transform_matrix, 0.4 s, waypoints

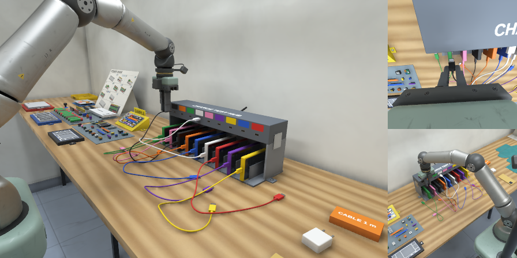R 621 190 158, 0 0 -100, 0 -100 0, 15. Base. Camera 89 -596 344, 63 73 -28, 76 -65 1
matrix: 1.000 0.002 -0.005 0.621 0.002 -1.000 -0.003 0.190 -0.005 0.003 -1.000 0.158; gripper: 0.015
base: 0.000 0.000 0.000

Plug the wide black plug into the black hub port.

matrix: 1.000 -0.007 -0.002 0.633 -0.007 -1.000 0.000 0.196 -0.002 0.000 -1.000 0.148; gripper: 0.000
